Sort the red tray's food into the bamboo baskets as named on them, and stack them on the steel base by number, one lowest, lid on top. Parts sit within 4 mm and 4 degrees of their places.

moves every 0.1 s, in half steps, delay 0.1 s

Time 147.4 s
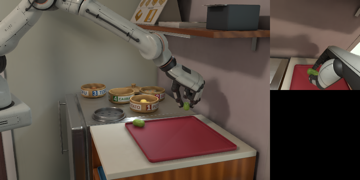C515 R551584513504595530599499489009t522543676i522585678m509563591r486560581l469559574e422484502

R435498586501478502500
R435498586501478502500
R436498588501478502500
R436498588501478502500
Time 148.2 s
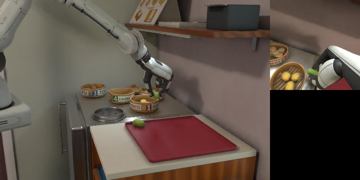C515 R523584551495595530598499520009t522543676i522585678m509563591r486560581l469559574e408471513

R437498585501478502500
R437498585501480502500
R437498585501480502500
R437498585503480501500
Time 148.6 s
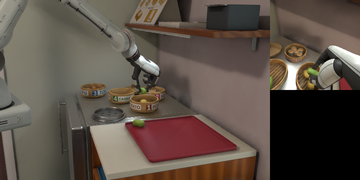C515 R509584570490595528594500535009t522543676i522585678m509563591r486560581l469559574e403468518

R439498584503478501500
R437498585501478502500
R437498585501480502500
R437498585503480501500
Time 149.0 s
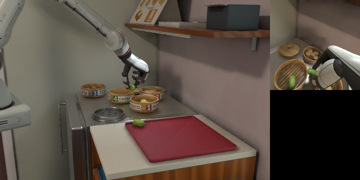C515 R495584589485595526587500549009t522543676i522585678m509563591r486560581l469559574e399466523

R441502579503484501500
R445508573503488501500
R456516558503492501500
R470522540
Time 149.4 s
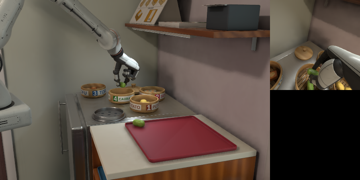C515 R483585606482595525581500559009t522543676i522585678m509563591r486560581l469559574e396466529

R484534519
R493546505500500500500
R495546498
R494536496t500505499
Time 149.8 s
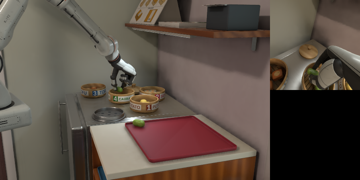C515 R480594610481595524580501560009t522543676i522585678m509563591r486560581l469559574e398468533

R492526497t500502500i500498500
R494518496t500499500i500501500
R497510497t500499500i500501500
Rt500498500i500502500
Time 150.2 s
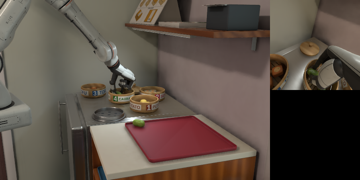C515 R478600610481595525580500559011t522542677i522586679m509563591r486560581l469559574e401470534

Rt500498500i499502500
Rt500496500i499505500m500500501r500500501l500500501
Rt500494500i499509499m500498505r500499502l501498505
Rt500496500m500497506r500495505l500499505
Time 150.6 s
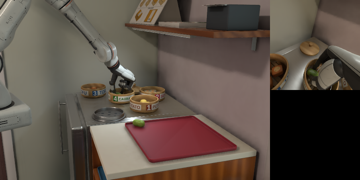C515 R478600610481595525580500559016t521538677i522589679m509563592r486560582l469559575e401470534

Rt500499500m500497507r500495506l501498507
Rt500502500i500501500m500498505r500497505l501498505
R499498498m500500503l501498504
Rm500500503r500500503l500500502
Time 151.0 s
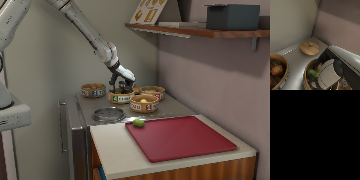C515 R479600610481595525580500559019t521537677i521596678m509559600r486555589l470556583e401470534

Rr500501502l500500502
Rm499501503r500501502
R499492498r500501502
R499476498r500501502
R500458496t500496500i500503500m500501502r500501502l501500500
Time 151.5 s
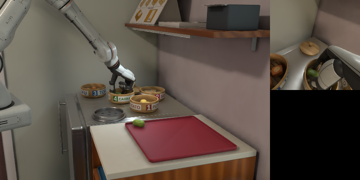C515 R479599610481595525580500559019t521537677i522596678m509560603r486556592l469556584e401470534

R501450491m500501502
R505454474t500497500m500501502
R512466448499498498500m500501501
R517478422498494494500
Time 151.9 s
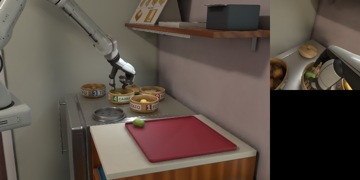C515 R479590607482595525581500559025t521534677i522599678m509561605r486557594l470556585e396466531

R521488406495492493500
R523494401495492493500
R525498400493492494500
R522500399493490492500
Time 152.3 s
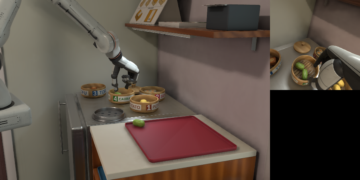C515 R484587588486597522578497563025t521534677i522600678m509561605r486557594l470556585e394464523

R522500399493490492500
R524498398493492492500
R524498398493492492500
R522498399493492492500
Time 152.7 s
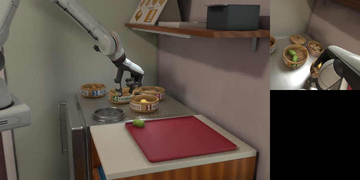C515 R490587565491598516573495568025t521534677i522600678m509561605r486557594l470556585e395463516

R522500399493492492500
R524500398493490492500
R523500401493490492500
R523500401493492492500
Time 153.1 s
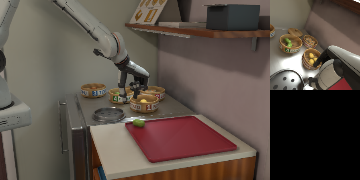C515 R496587543497599511568494573025t521534677i522600678m509561605r486557594l470556585e397464509

R523502401493492492500
R522506408495494493500
R517514422496496495500
R513518441496496495500
